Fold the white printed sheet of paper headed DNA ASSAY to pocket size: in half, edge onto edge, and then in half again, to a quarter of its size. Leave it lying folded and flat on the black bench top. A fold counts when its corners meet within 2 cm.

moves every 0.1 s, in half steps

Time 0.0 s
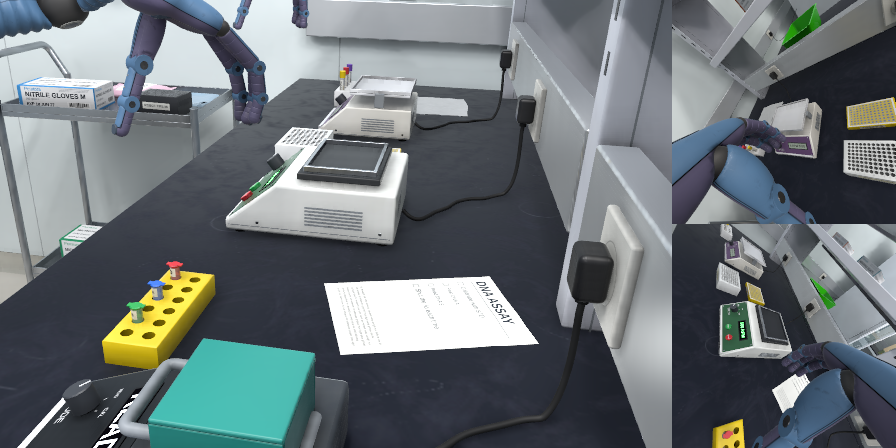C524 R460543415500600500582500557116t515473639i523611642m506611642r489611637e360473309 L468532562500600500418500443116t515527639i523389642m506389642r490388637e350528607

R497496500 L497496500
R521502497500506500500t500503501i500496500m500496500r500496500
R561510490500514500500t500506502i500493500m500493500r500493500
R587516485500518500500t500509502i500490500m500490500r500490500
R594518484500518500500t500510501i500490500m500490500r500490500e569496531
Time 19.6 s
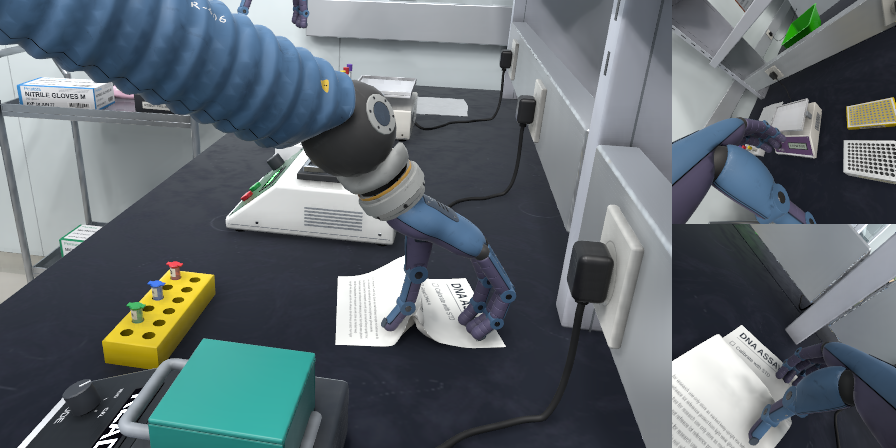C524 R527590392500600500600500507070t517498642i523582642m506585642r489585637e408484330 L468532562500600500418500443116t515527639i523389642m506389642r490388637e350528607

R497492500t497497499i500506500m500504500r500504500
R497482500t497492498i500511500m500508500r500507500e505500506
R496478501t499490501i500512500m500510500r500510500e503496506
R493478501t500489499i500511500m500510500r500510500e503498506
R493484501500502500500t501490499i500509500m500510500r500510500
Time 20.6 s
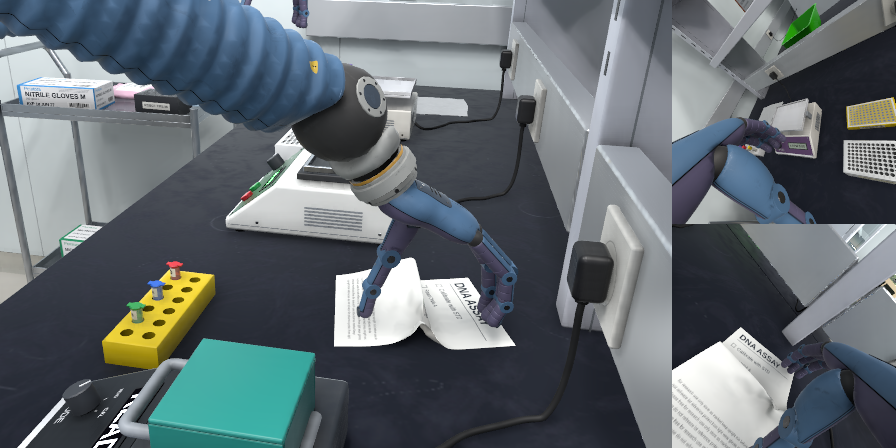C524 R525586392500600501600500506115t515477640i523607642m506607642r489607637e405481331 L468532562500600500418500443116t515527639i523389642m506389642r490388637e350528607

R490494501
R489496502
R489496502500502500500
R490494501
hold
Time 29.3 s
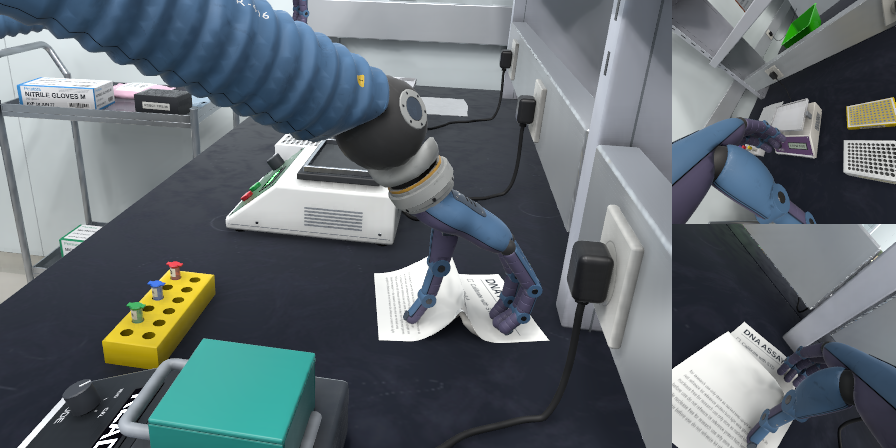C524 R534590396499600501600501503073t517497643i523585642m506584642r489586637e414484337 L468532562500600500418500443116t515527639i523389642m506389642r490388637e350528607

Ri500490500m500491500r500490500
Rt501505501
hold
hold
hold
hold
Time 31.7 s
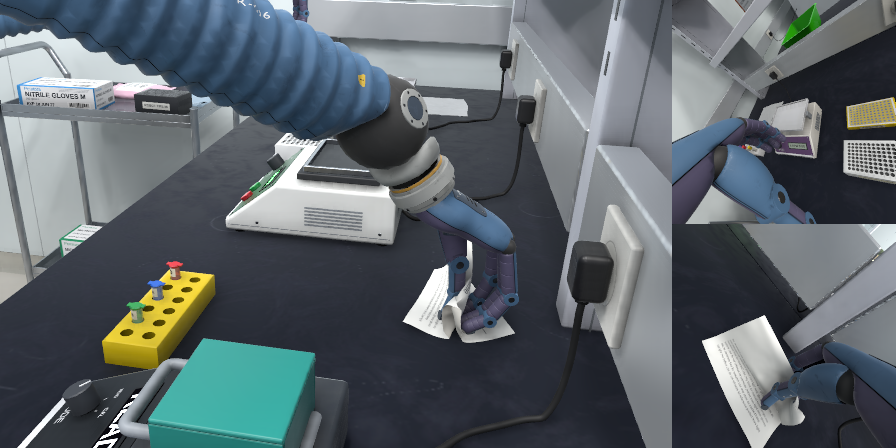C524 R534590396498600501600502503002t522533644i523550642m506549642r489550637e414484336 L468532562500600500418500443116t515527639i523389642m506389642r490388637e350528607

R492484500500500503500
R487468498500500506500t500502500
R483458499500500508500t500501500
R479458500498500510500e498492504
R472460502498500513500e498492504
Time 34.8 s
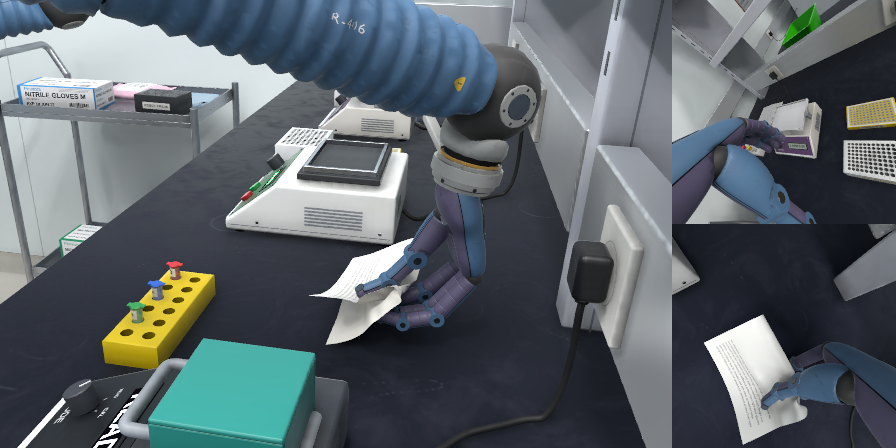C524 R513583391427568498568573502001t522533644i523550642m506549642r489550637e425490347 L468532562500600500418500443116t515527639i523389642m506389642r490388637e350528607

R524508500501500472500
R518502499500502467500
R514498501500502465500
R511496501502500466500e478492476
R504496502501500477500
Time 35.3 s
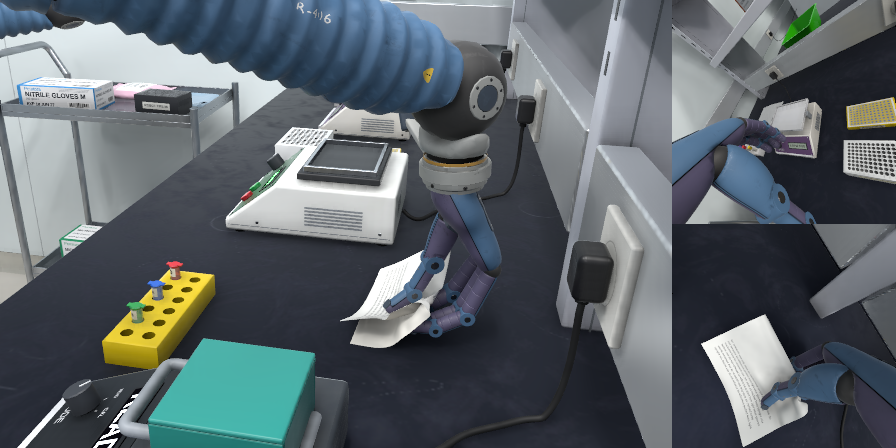C524 R520586391449586499586551503001t522533644i523550642m506549642r489550637e419488340 L468532562500600500418500443116t515527639i523389642m506389642r490388637e350528607

hold
R499498501500500497500
hold
hold
R494494500500500492500t493498500i500502500m500503500r500502500
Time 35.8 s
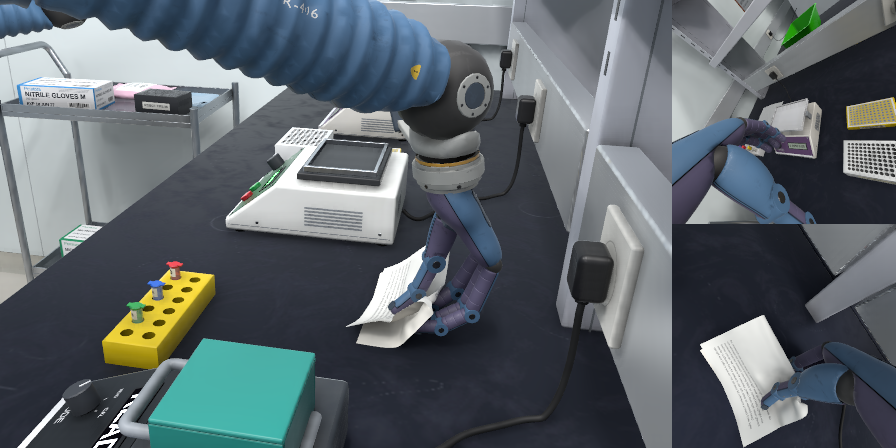C524 R521586391453588499588547503001t522533644i523550642m506549642r489550637e418487339 L468532562500600500418500443116t515527639i523389642m506389642r490388637e350528607

R494496500501500480500t491494500i500506500m500506500r500506500
R496498501501500477500t491489500i500509500m500509500r500509500
R496500501501500477500t498489500i500510500m500510500r500511500
R496500501501500477500t501490500i500510500m500511500r500511500
R497498500501500477500t502490500i500510500m500511500r500511500
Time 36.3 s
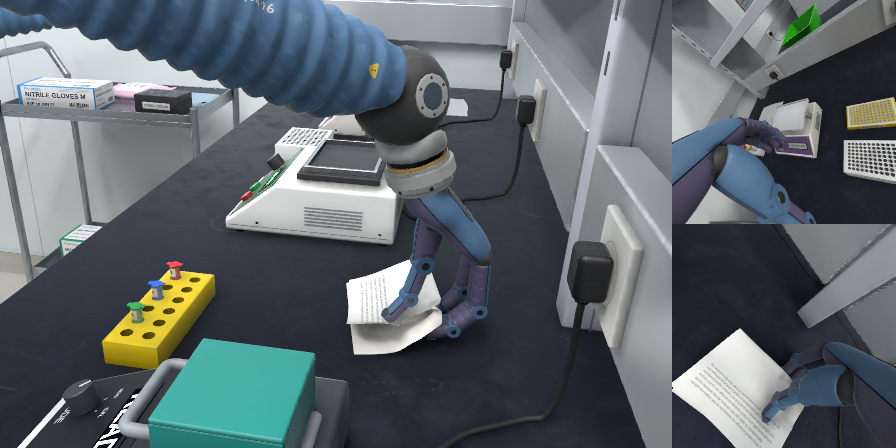C524 R521587391469595500595531503023t513522644i523560642m506560642r489561637e412485334 L468532562500600500418500443116t515527639i523389642m506389642r490388637e350528607

R497498500500500479500t501489500i500510500m500511500r500510500e489486499
R497498500500500479500t501489499i500510500m500511500r500510500
R499498501501500480500t501489499i500511500m500511500r500510500
R499498501501500480500t500489499i500511500m500510500r500511500
R499500499501500483500t500488498i500511500m500510500r500511500
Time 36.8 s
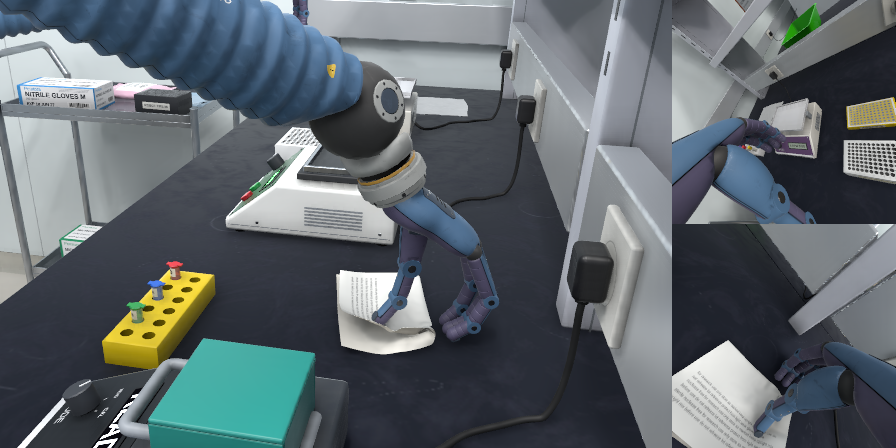C524 R523588391490599500599510503061t515504643i523579642m506580642r489580637e407480333 L468532562500600500418500443116t515527639i523389642m506389642r490388637e350528607

R499500499501500486500m500507500e502490511
R501498501501500489500i500504500
R500496503500500492500
R501496501500500494500
R503494500
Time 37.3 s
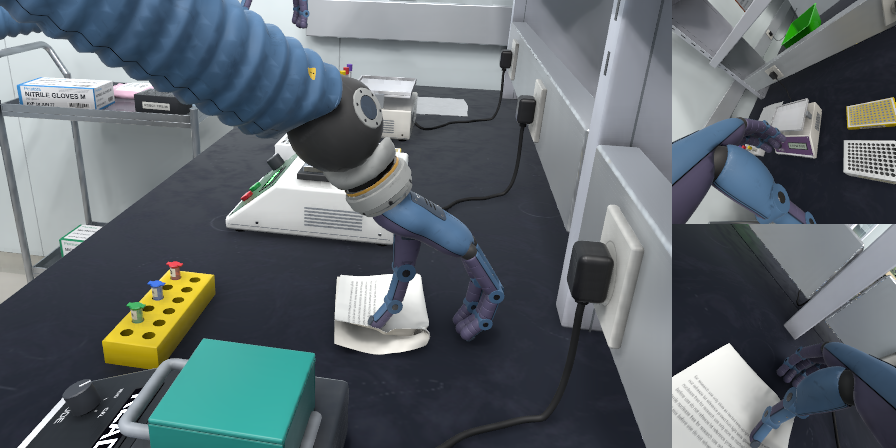C524 R524589391499600501600501503075t515496642i523587642m506586642r489587637e406477334 L468532562500600500418500443116t515527639i523389642m506389642r490388637e350528607

R504496499
R503496500
R503496500500500497500
R503494500
R503496500
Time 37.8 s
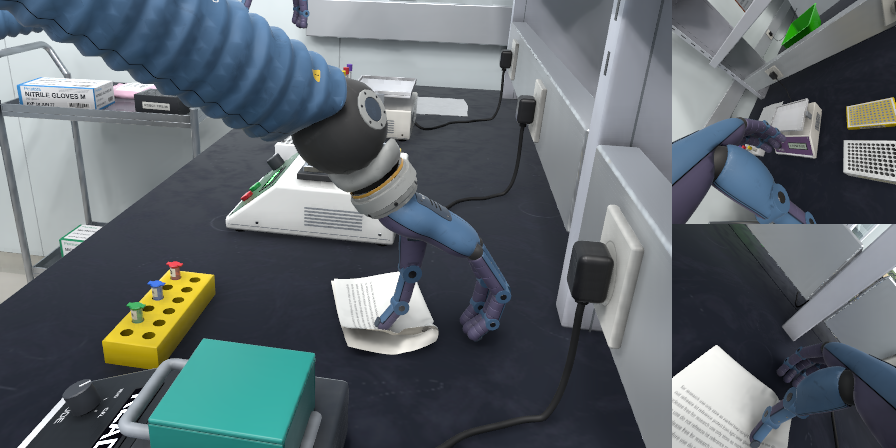C524 R525589391500600501600500503075t515496642i523587642m506586642r489587637e407477335 L468532562500600500418500443116t515527639i523389642m506389642r490388637e350528607

R504496502
R504496502500500497500
R501496501
R501496501
R503494500
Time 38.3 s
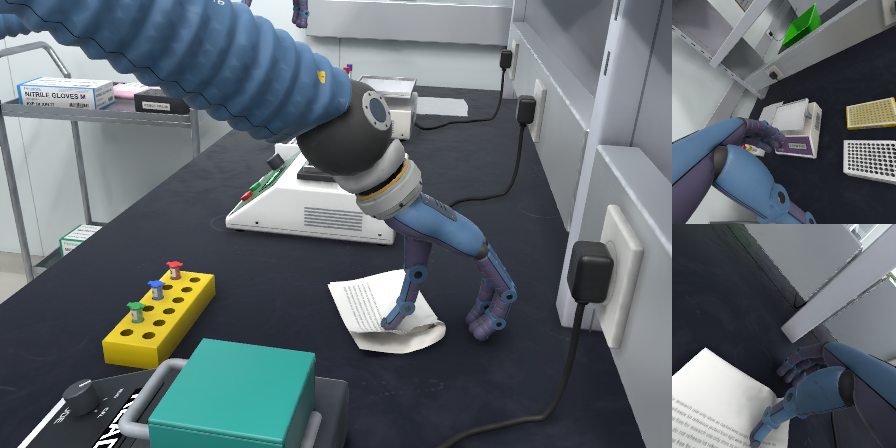C524 R527589391501600501600499503075t515496642i523587642m506586642r489587637e408478335 L468532562500600500418500443116t515527639i523389642m506389642r490388637e350528607

hold
hold
hold
R495494507500488494500
R492492512501474489500
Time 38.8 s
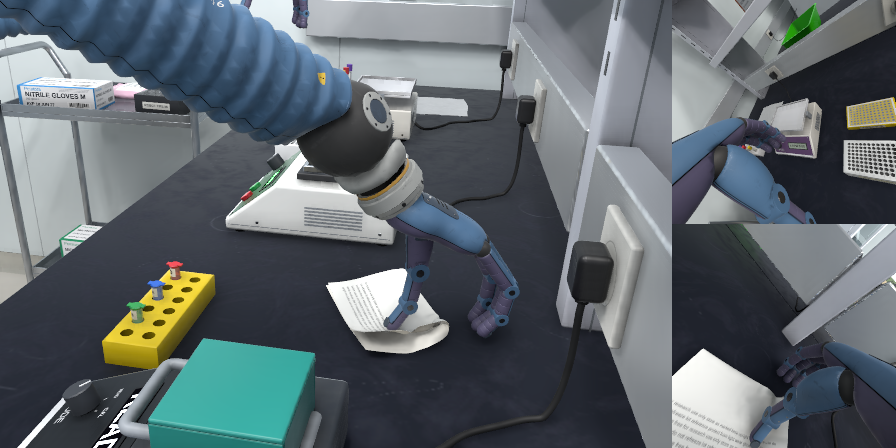C524 R528589392504600501600496509075t515496642i523587642m506586642r489587637e407479334 L468532562500600500418500443116t515527639i523389642m506389642r490388637e350528607

R491492511501468489500
R491492511502468490500e495528474
R491494511502468490500e496534471
R491492511503466492500e495548464
R490494509505466493500
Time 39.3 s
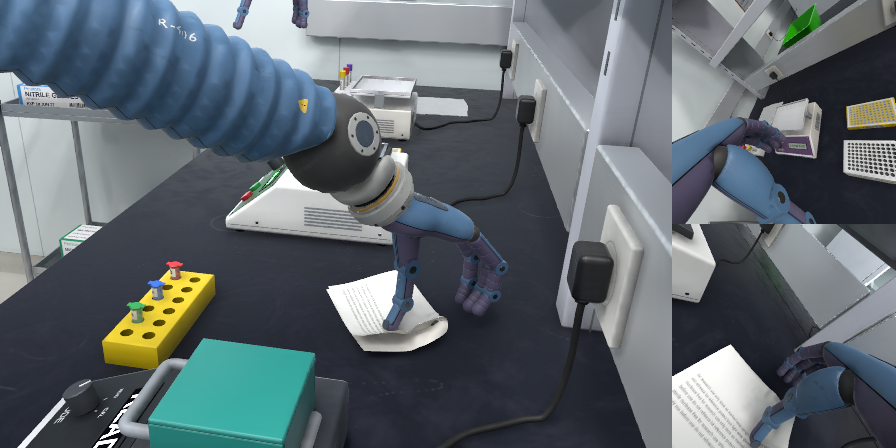C524 R526588395511599504593488536075t515496642i523587642m506586642r489587637e403485326 L468532562500600500418500443116t515527639i523389642m506389642r490388637e350528607

R488494508505468493500
R488492508505468493500
R488492508505466493500
R488494508503464494500
R488496511502464496500
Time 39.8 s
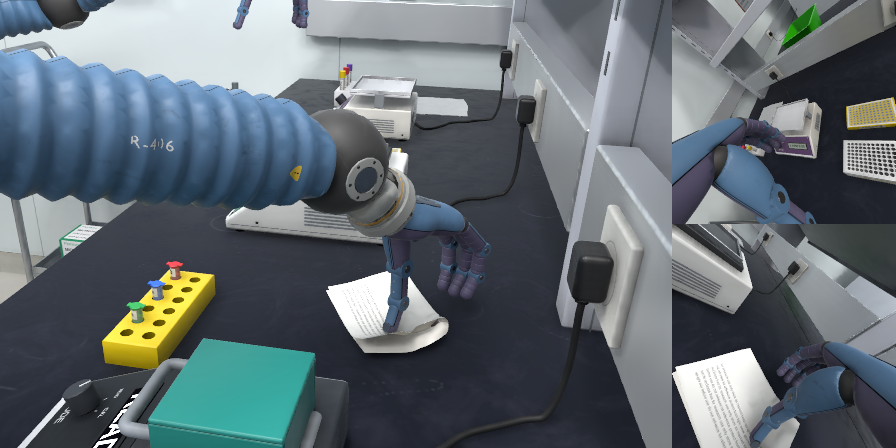C524 R524587398514598513574481564075t515496642i523587642m506586642r489587637e399510311 L468532561500600500418500443116t515527639i523389642m506389642r490388637e350528607

R488494511502464496500
R488494508503464497500
R487494506503464497500
R488496505501466499500
R488496505500466500500
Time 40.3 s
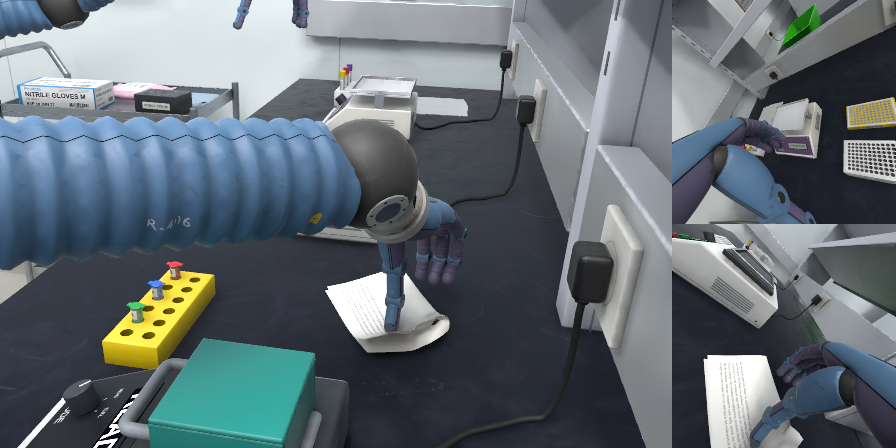C524 R522587400511598519549478584075t515496642i523587642m506586642r489587637e400525309 L468532562500600500418500443116t515527639i523389642m506389642r490388637e350528607

R487496506500464500500
R486494505500464500500
R487496504500466500500
R491494502500480500500
R494496500
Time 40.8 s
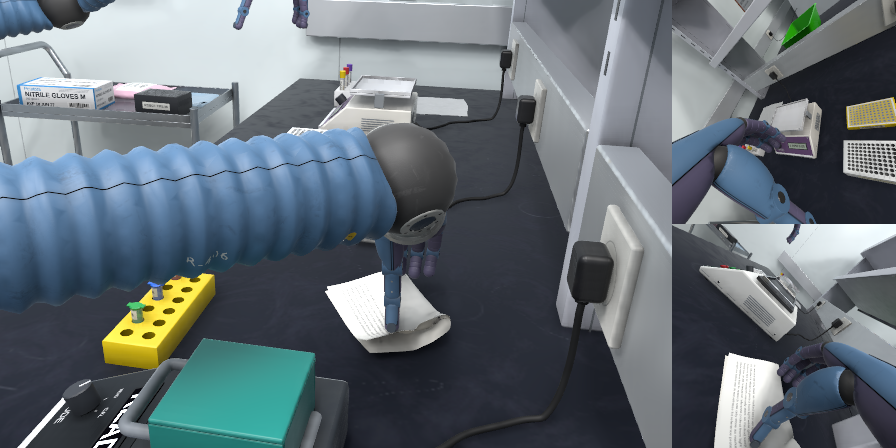C524 R519587401506597522526478594075t515496642i523587642m506586642r489587637e405535310 L468532562500600500418500443116t515527639i523389642m506389642r490388637e350528607

hold
R497496500500500500500
hold
R497498500497498500500
R496500504489496502500
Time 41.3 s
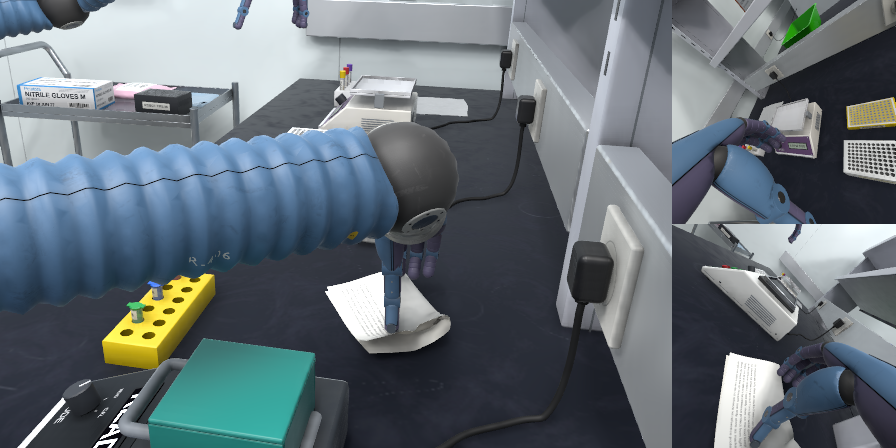C524 R519587401505598520525480595075t515496642i523587642m506586642r489587637e405536311 L468532562500600500418500443116t515527639i523389642m506389642r490388637e350528607

R495502510480492505500
R497506511476494506500
R498506510473498506500
R498504507477500505500
R500504506486500502500t500499500m500501500
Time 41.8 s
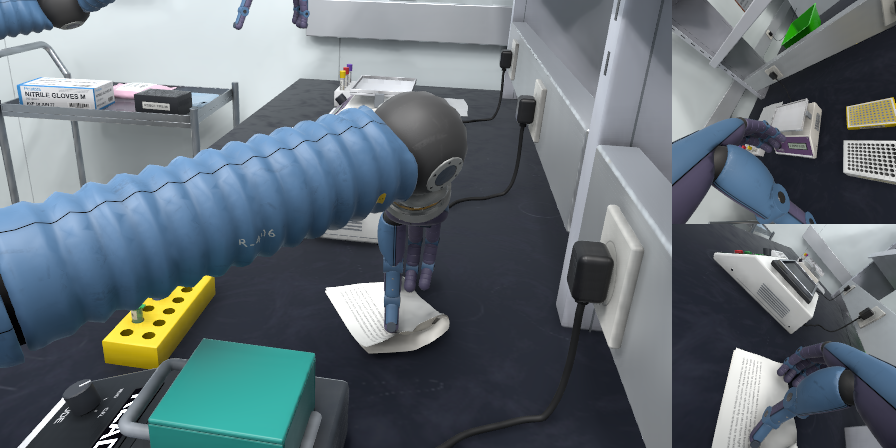C524 R519590402500600500522500597075t515496642i523587642m506586642r489587637e412549316 L468532562500600500418500443116t515527639i523389642m506389642r490388637e350528607

R499502501
hold
hold
hold
R497498500 L497492500
R496486501m500502500e505510509 L496478498e515512484
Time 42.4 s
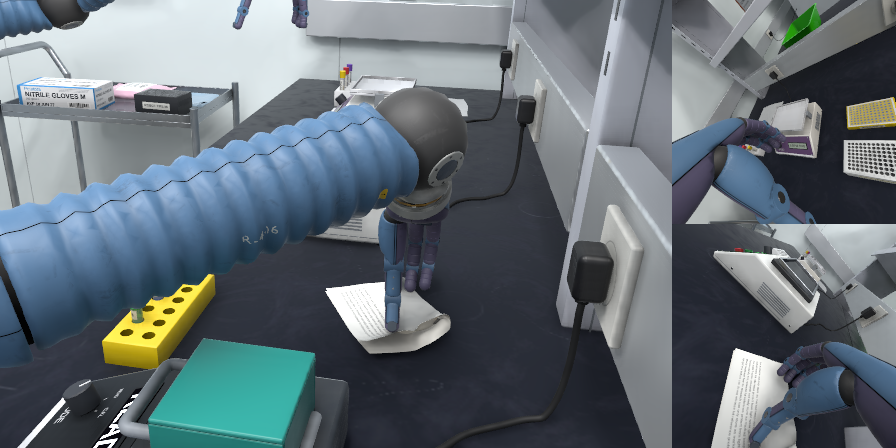C524 R519590402500600499522501597076t515496642i523587642m506586642r489587637e413551317 L468532562500600500418500443116t515527639i523389642m506389642r490388637e350528607

R496468501i500501500e507502510 L496460498e518512475
R496448498e505494512 L494446497500500497500e520502471
R496442498501500499500m500499500e506494513 L493444501e517494471
R496450501e508494515 L494452503e514488474
R497458500i500499500e508492514 L497460500e512482475
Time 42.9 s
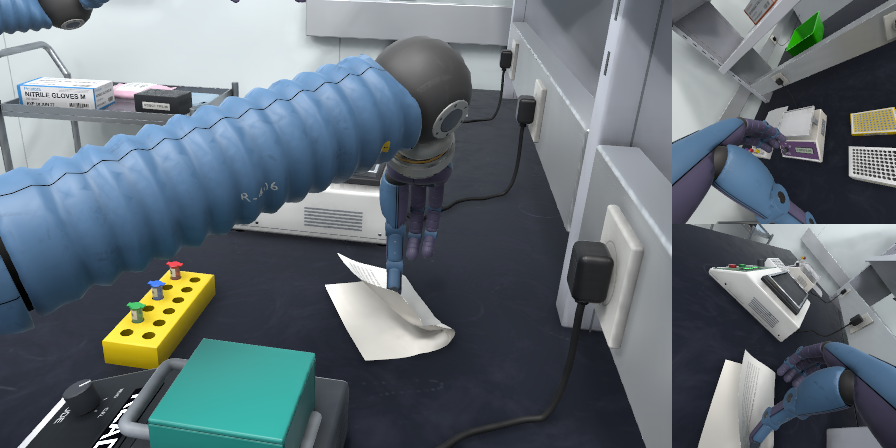C524 R519578402500600499522501598077t515495642i523587642m506587642r489587637e413547319 L468519561501600500418501443116t515527639i523389642m506389642r490388637e353527602

R497460500e508492514 L499464501e511482476
R497458500e508490514 L499460501e511480476
R497460500e508488514 L497460500e509480478
R496460501e508488514 L497462500e511480476
R496460501e506490516 L496462501e509480478
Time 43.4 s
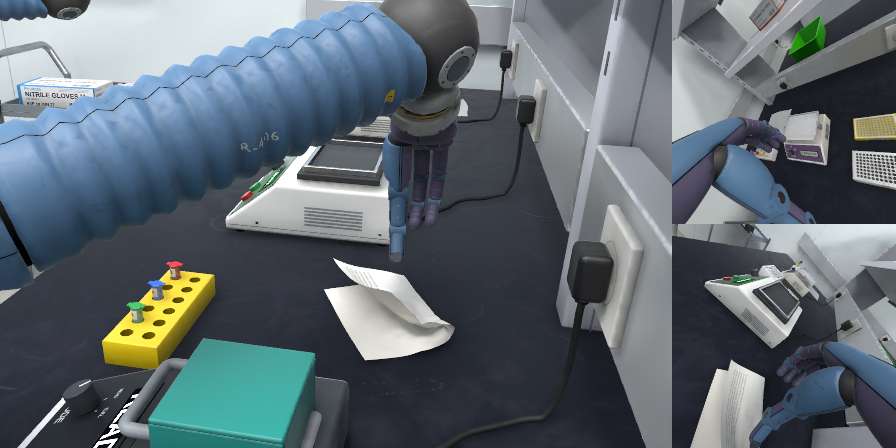C524 R519568402500600499522501598076t515495642i523587642m506587642r489587637e413541320 L468509561501600500418500443116t515527639i523389642m506389642r490388637e354521598

R497458500e508488517 L497460503e510478475
R497454500e508486517 L499458501e512478472
R496458501499500501500e508488517 L499460501e514484471
R497470500e506494519 L497470500e515494470
R499480501e505502517 L497486503e514504471
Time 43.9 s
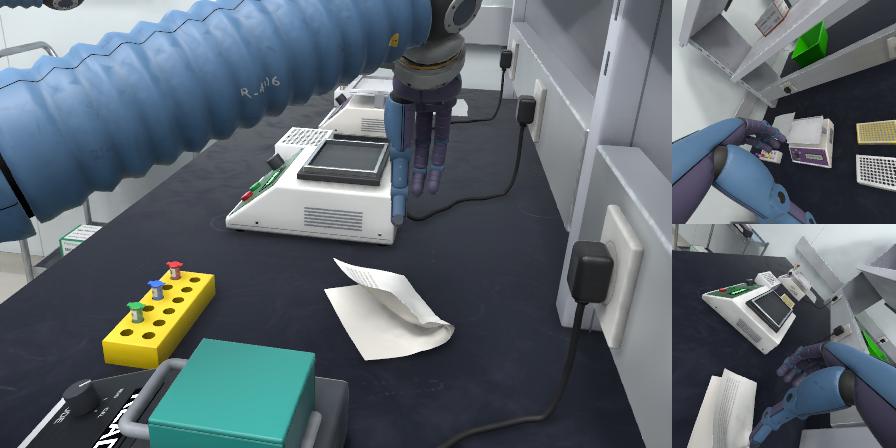C524 R519559402499600499522501598076t515495642i523587642m506587642r489587637e414535323 L468500561501600500418500443116t515527639i523389642m506389642r490388637e355517592

R499492501e505510514 L499494501500500500500e512510475
Re505516512
hold
hold
hold
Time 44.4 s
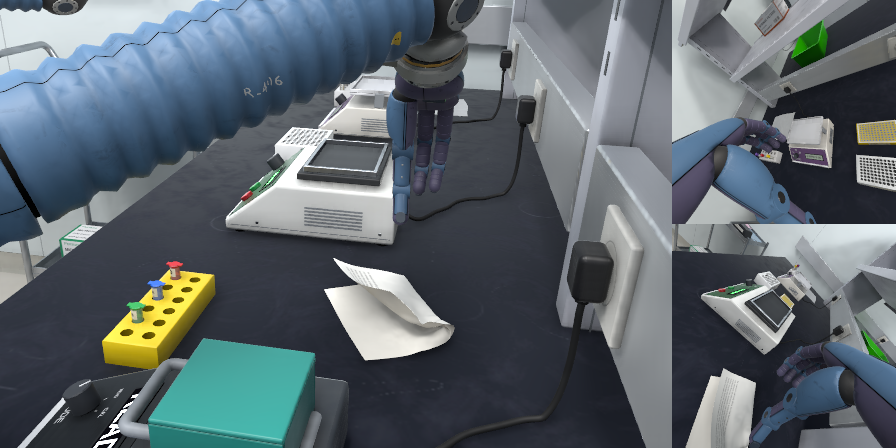C524 R519559402499600499522502598076t515495642i523587642m506587642r489587637e414536324 L469500562500600500418500443116t515527639i523389642m506389642r490388637e356519590

Re504500504
Re503482497
Re502470493
Re502466493
Re504468496
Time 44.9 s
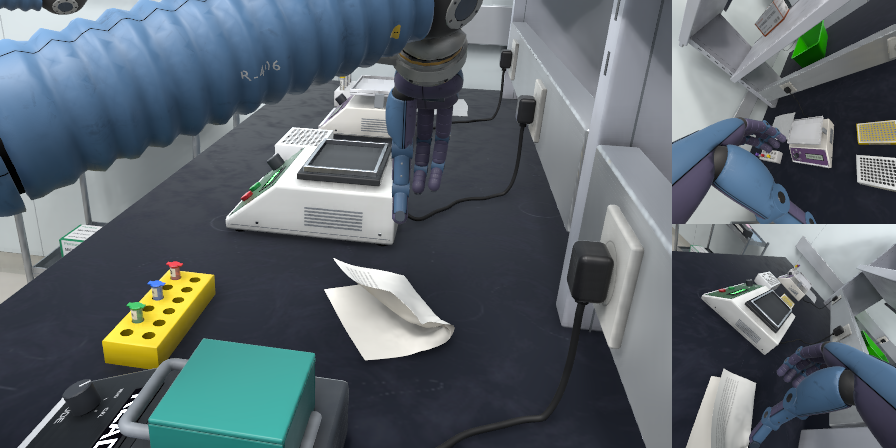C524 R519558402499600498522502598076t515495642i523587642m506587642r489587637e413529321 L468500562500600500418500443116t515527639i523389642m506389642r490388637e356519590

Re502472496
Re504476499
Re503482500
Re504486502 L496496501
Re504484502
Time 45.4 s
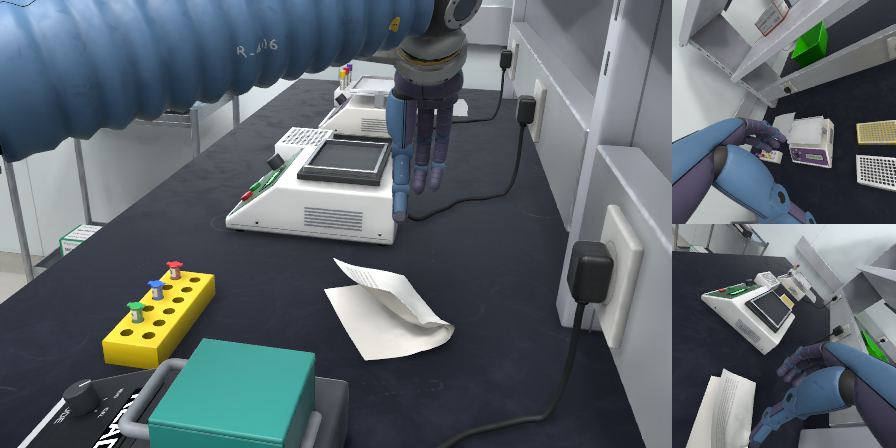C524 R519558402499600498522502598076t515495642i523587642m506587642r489587637e413521319 L468500562500600500418500443116t515527639i523389642m506389642r490388637e356519590

hold
Re507488505
hold
Re507486505
R496496501
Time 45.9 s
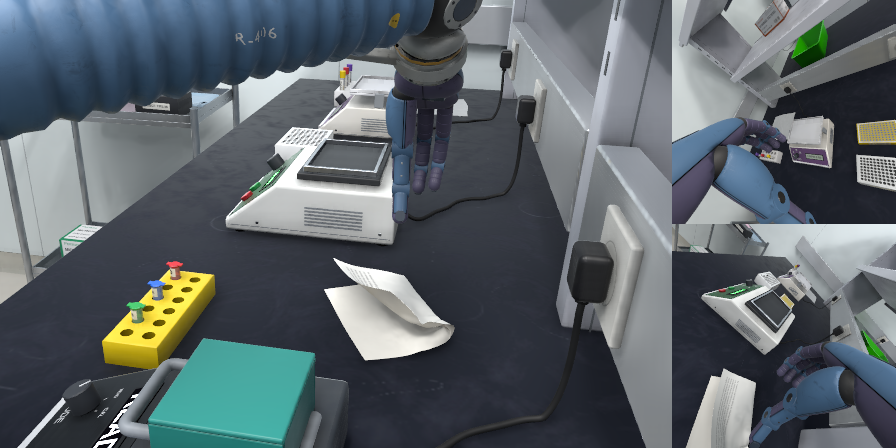C524 R519559402499600498522502598076t515495642i523587642m506587642r489587637e412516318 L468500562500600500418500443116t515527639i523389642m506389642r490388637e356519590

Re507490505
hold
Re503494503
hold
Re507490505
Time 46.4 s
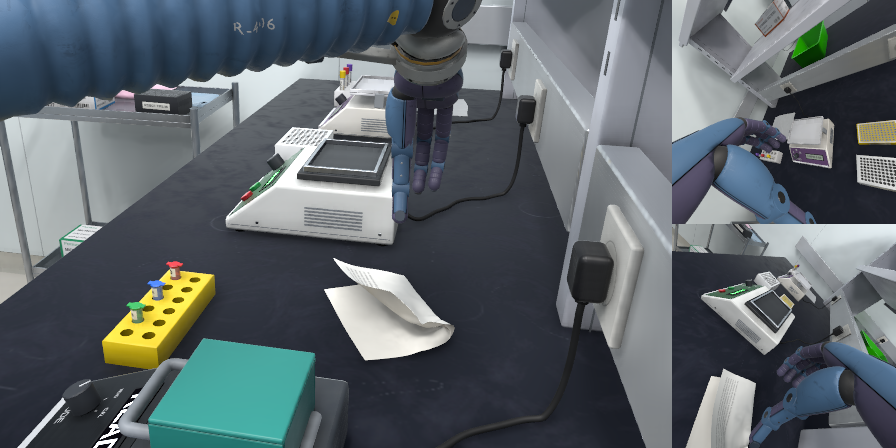C524 R519558402499600499522502598076t515495642i523587642m506587642r489587637e412513317 L468500562500600500418500443116t515527639i523389642m506389642r490388637e356519590

hold
Re507492505
hold
Re506490503
hold
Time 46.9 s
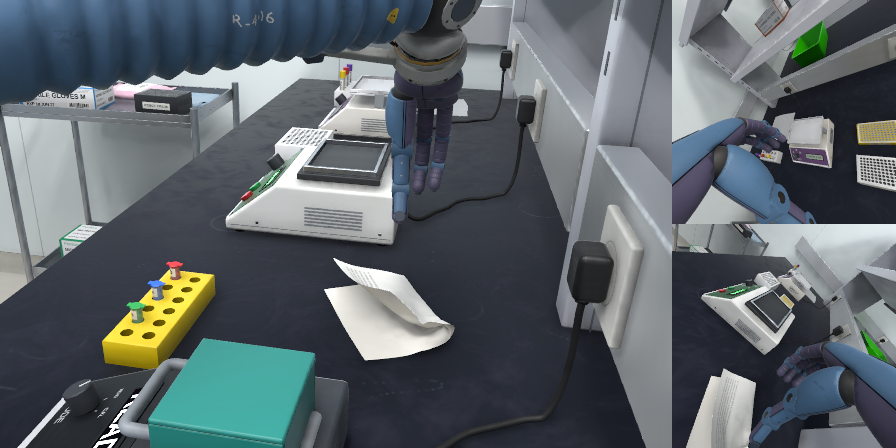C524 R519558402499600498522502598076t515495642i523587642m506587642r489587637e412510317 L468500562500600500418500443116t515527639i523389642m506389642r490388637e356519590

Re507490505
hold
Re507490507 Le507498493
hold
Re507490505
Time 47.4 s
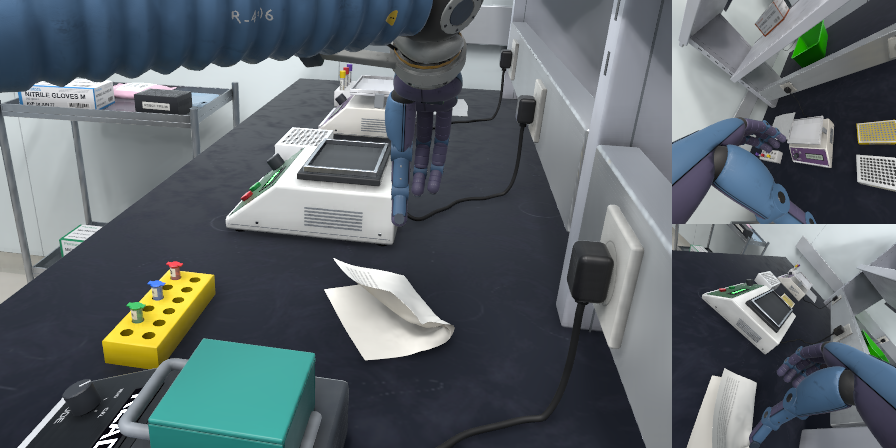C524 R519559402499600498522502598076t515495642i523587642m506587642r489587637e412508317 L468500562500600500418500443116t515527639i523389642m506389642r490388637e356519591

L497492500500500500500
Re505486506 Le505496493
hold
hold
Re507488507 Le506500492
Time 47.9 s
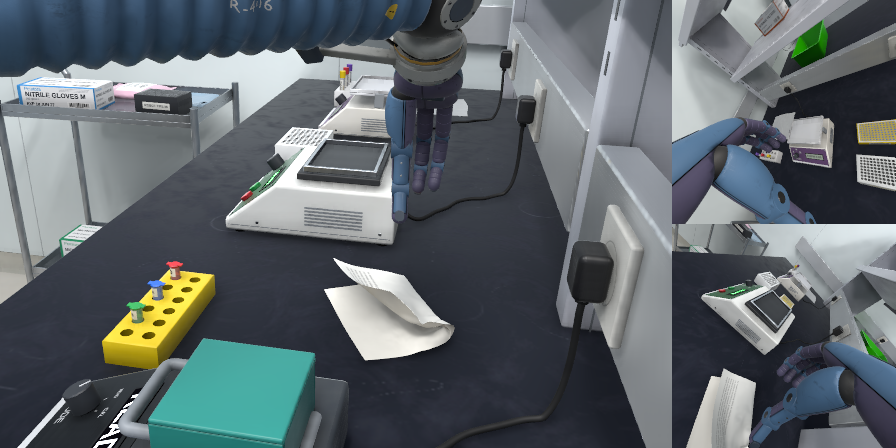C524 R519558402499600499522502598076t515495642i523587642m506587642r489587637e412505317 L468500562500600500418500443116t515527639i523389642m506389642r490388637e356518591

hold
Re507484507 Le505500493
hold
Re505486509
hold
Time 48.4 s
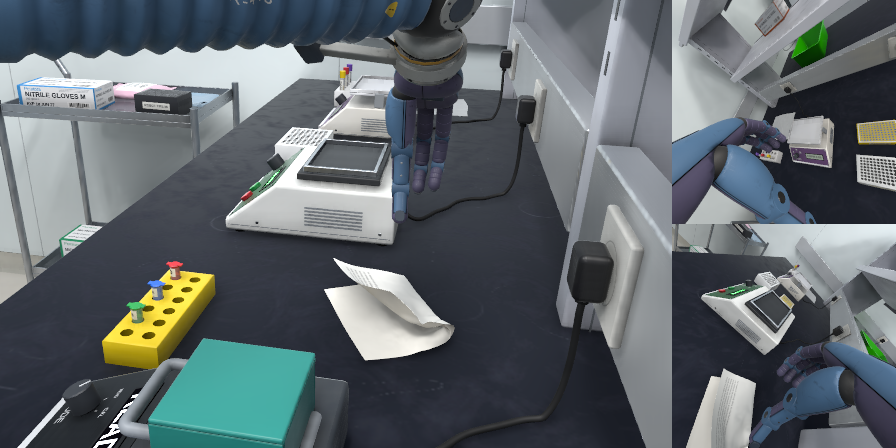C524 R519558402499600498522502598076t515495642i523587642m506587642r489587637e412502317 L468500562500600500418500443116t515527639i523389642m506389642r490388637e356518591

Re507482507 Le506500492
L496498501
Re507480510
hold
Re507476510
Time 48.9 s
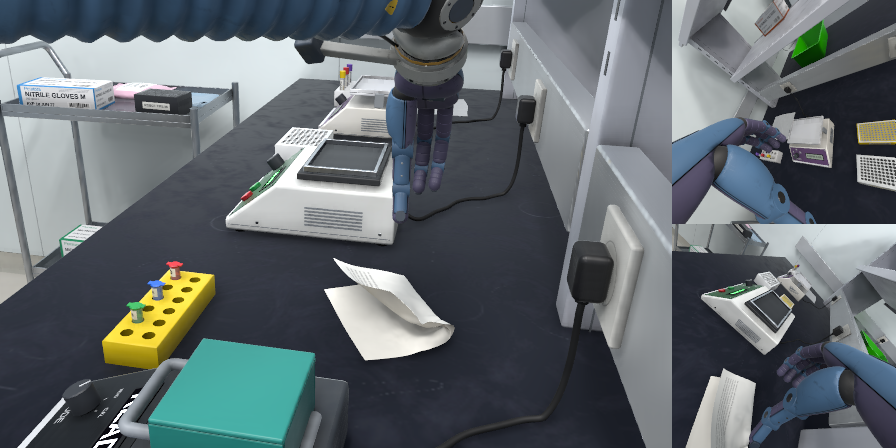C524 R519558402499600498522502598076t515495642i523587642m506587642r489587637e412499317 L468500562500600500418500443116t515527639i523389642m506389642r490388637e356518591

hold
hold
hold
hold
R503516497500486500500
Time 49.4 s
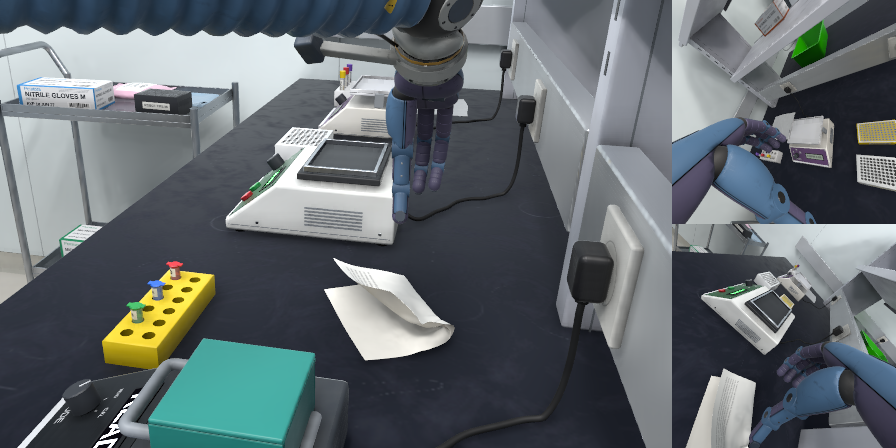C524 R519558402499600498522502598076t515495642i523587642m506587642r489587637e412497318 L468500562500600500418500443116t515527639i523389642m506389642r490388637e356518591

R510538493500470500500
R514548492501464499500
R514548492501464499500e542506543
R513548491500466500500e541512544
R513548491500466500500e545516549
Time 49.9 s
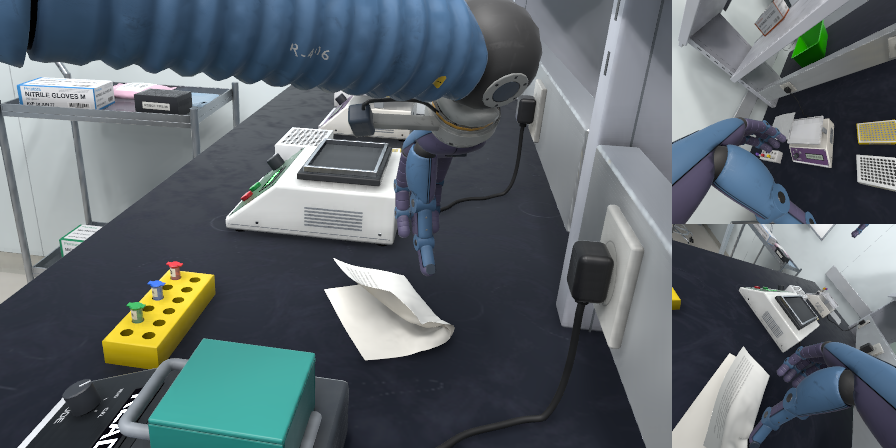C524 R524573400500600499489501599076t515495642i523587642m506587642r489587637e419497326 L469500562500600500418500443116t515527639i523389642m506389642r490388637e356518591

R513546491501466499500e546520550
R512544492501468499500e541522547
R506526495500480500500e528514537
R500506500500492500500e517508522
hold
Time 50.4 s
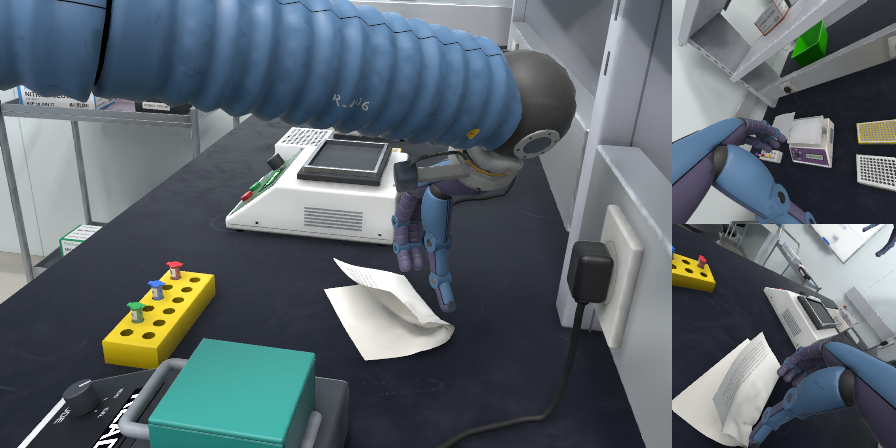C524 R526581399500600500470500595076t515495642i523587642m506587642r489587637e426500333 L469500562500600500418500443116t515527639i523389642m506389642r490388637e356518591

hold
R497510500
R501526501e513522518 Le505500493
R501532501
R500528500
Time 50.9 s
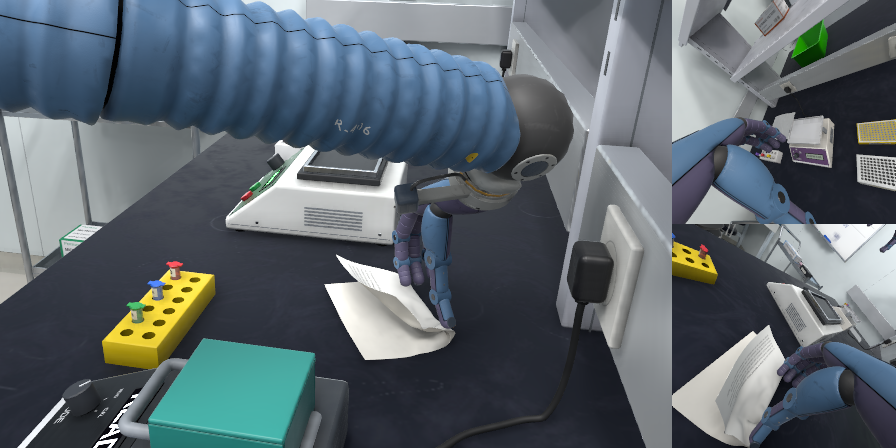C524 R527587399500600500470500595076t515495642i523587642m506587642r489587637e427503334 L469500562500600500418500443116t515527639i523389642m506389642r490388637e356518591

R497522500499500499500
R497520500
R497512500
Rt501502500
R497504500i500501500
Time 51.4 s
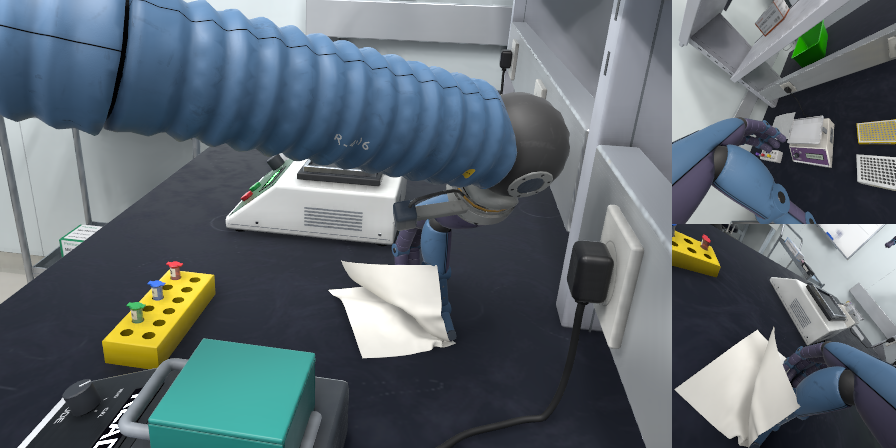C524 R527590399500600500470501595077t515495642i523586642m506587642r489587637e427504335 L468500562500600500418500443116t515527639i523389642m506389642r490388637e356518591

hold
Rt501502500
R496502501i500501501
R496492501
R496476501
R497464503
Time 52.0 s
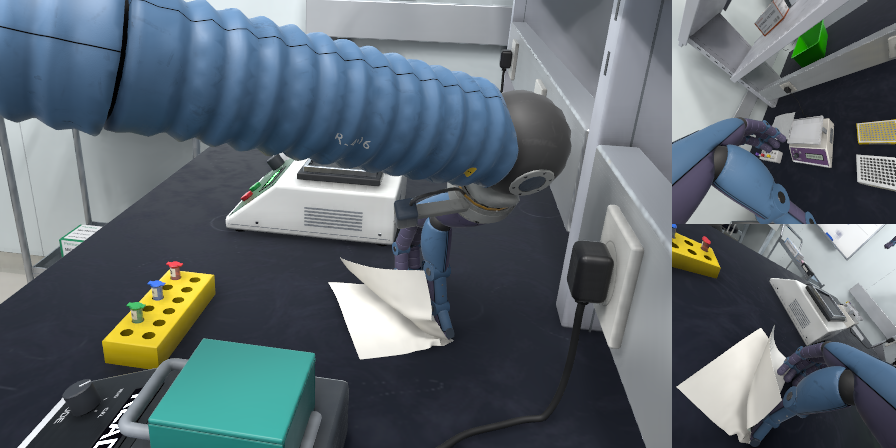C524 R527589398500600500470500595075t516498642i523588643m506587642r489587637e427504335 L469500562500600500418500443116t515527639i523389642m506389642r490388637e356518591

R496456501t499498500i500499500
R496456501
R496460501
R497472500
R497484500
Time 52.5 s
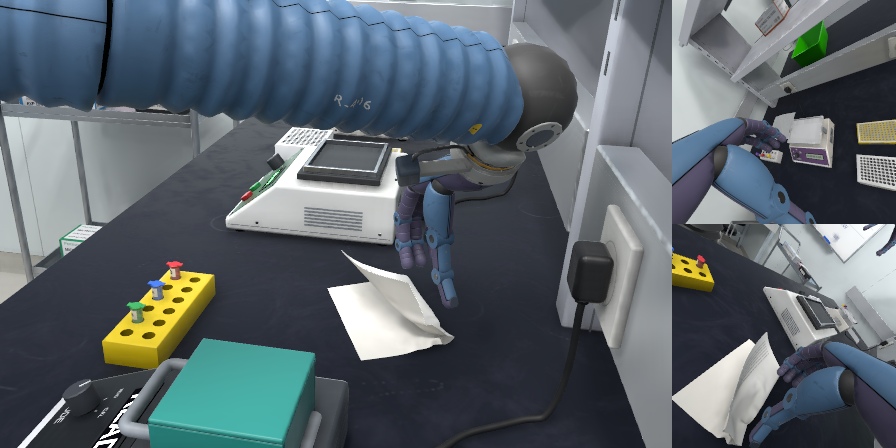C524 R527580399500600500470500595076t515496642i523587643m506587642r489587637e426503333 L468500562500600500418500443116t515527639i523389642m506389642r490388637e356518591

hold
hold
hold
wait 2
R496496501500496500500t500498499r500499500
R494496503500492500500t500501500i500496500m500496501r500496500e515496519
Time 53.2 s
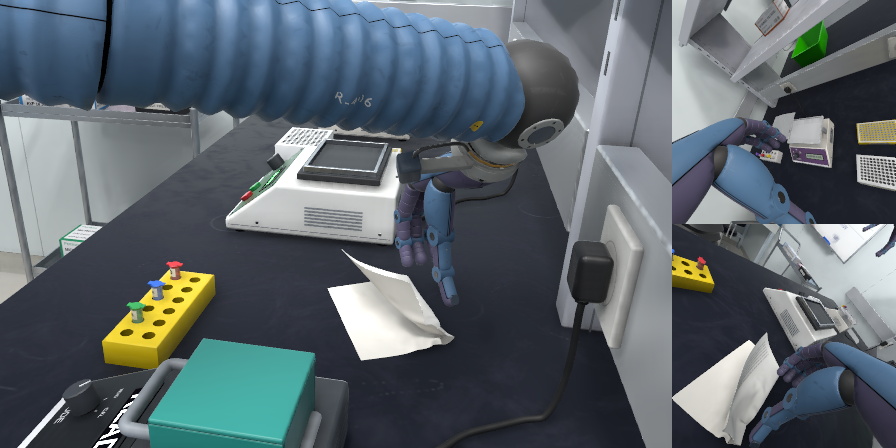C524 R527579399500600500469500595076t515496642i523587643m506587642r489587637e426503333 L468500562500600500418500443116t515527639i523389642m506389642r490388637e356518591

R493496504499490499500t500505500i500493499m500492500r500492500 Le508506488
R493494504499490499500t500509502i500490500m500490500r500490500
R493500504499490501500t500511502i500490500m500490500r500489500
R496496504500490500500t500511501i500489500m500490500r500490500
R493496504499490499500t500511501i500489500m500489500r500490500
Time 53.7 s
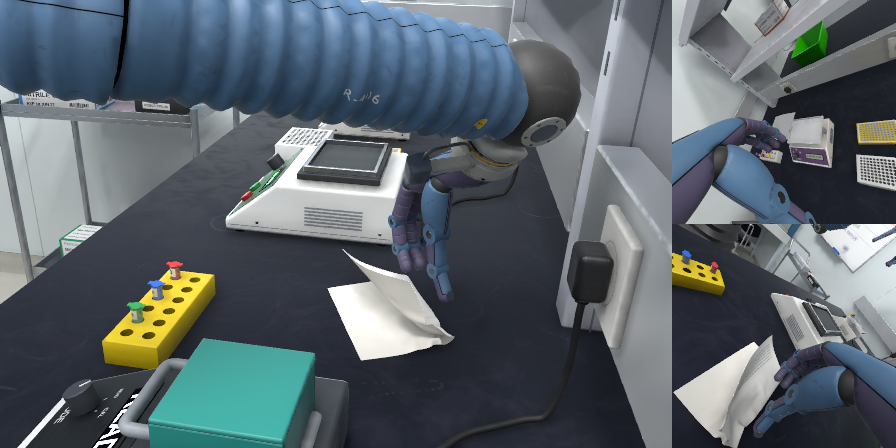C524 R526580400501600499460501592051t515508644i523573642m506573642r489572637e427502335 L468500562500600500418500443116t515527639i523389642m506389642r490388637e356519590

R493494504499490499500t500511501i500495500m500495500r500495500
R494494505499490499500t500505500i500495500m500495500r500496500
R493496504497490500500t500504500
R493496504499490501500t500507501i499494499m500496499
R493496504500490500500t500501500i500499500m500499500
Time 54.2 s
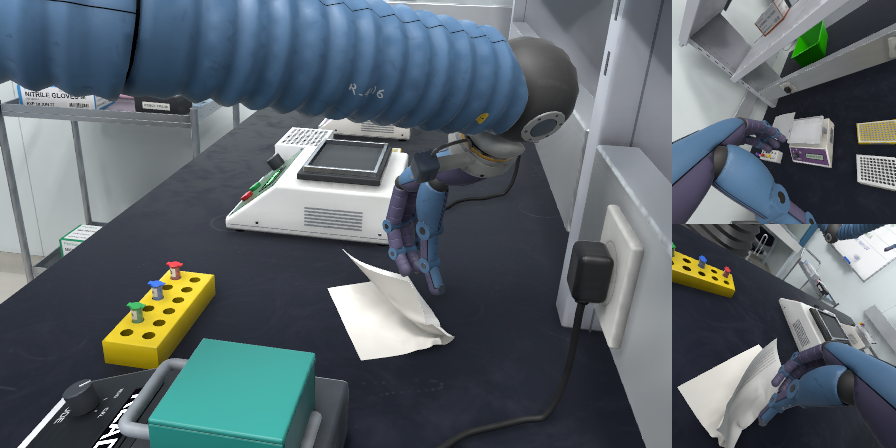C524 R525580400501600498452502588032t515518645i523565642m506564642r489565637e428502337 L468500562500600500418500443116t515527639i523389642m506389642r490388637e356519590

R494496503499490499500e513496518
R494496503499490499500m500501500
R493494504500492500500m500501500
R491498502499492501500
R493498504499490499500
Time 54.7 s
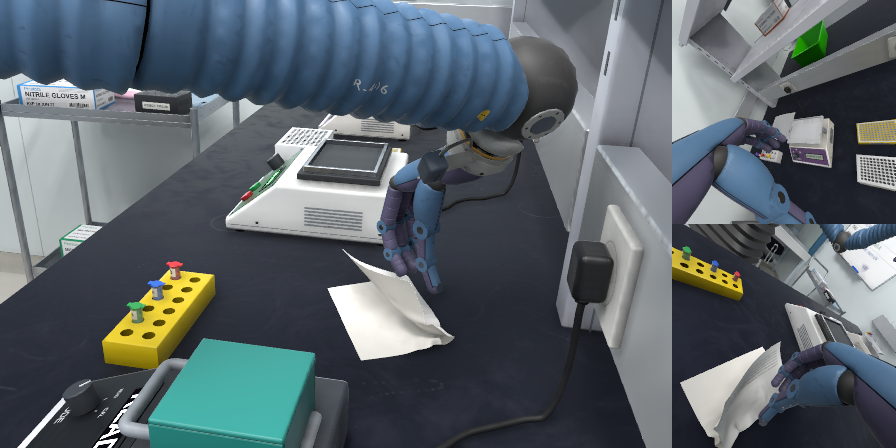C524 R524580401501600498445503583031t515518644i523564642m506564642r489565637e429501338 L468500562500600500418500443116t515527639i523389642m506389642r490388637e356519590

R494496505499490499500
hold
R496494501500498500500
hold
hold
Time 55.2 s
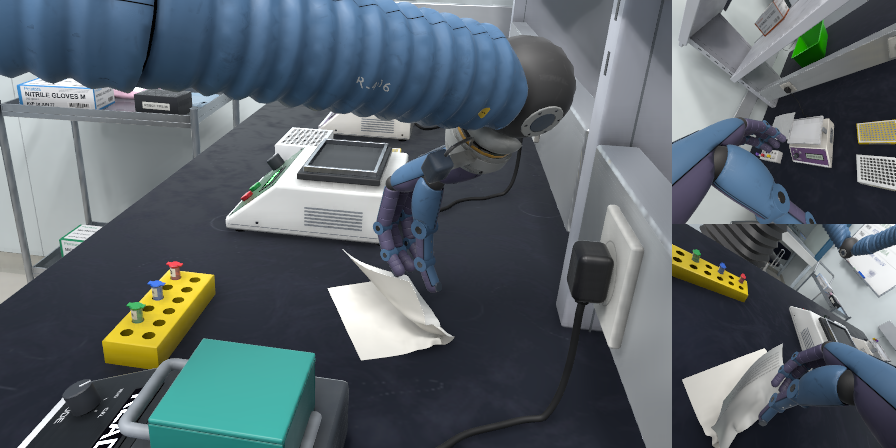C524 R524580402502600497441503580031t515518644i523564642m506565642r489565637e430501339 L468500562500600500418500443116t515527639i523389642m506389642r490388637e356519590

R492510500
R485526498
R483532496
R486528497
R489524497
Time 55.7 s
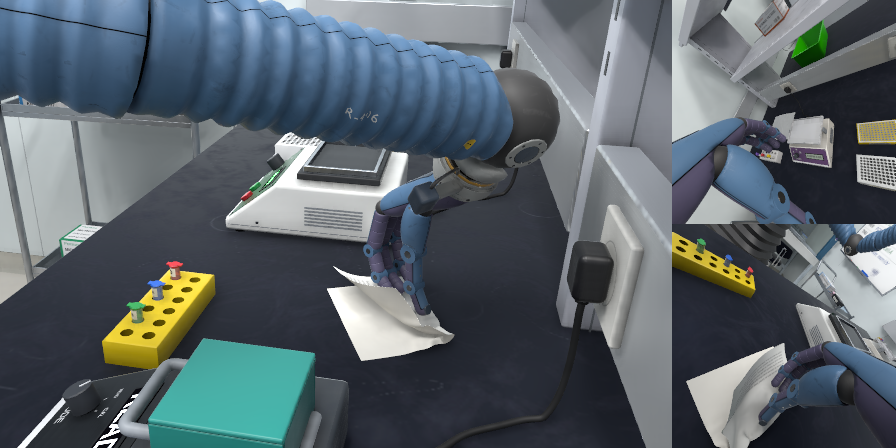C524 R521588401502600497441504580031t515518644i523564642m506565642r489565637e429503337 L468500562500600500418500443116t515527639i523389642m506389642r490388637e356519590

R493518498
R494510500e511500515
hold
Rt500501500i500501500
hold
Rt500502500
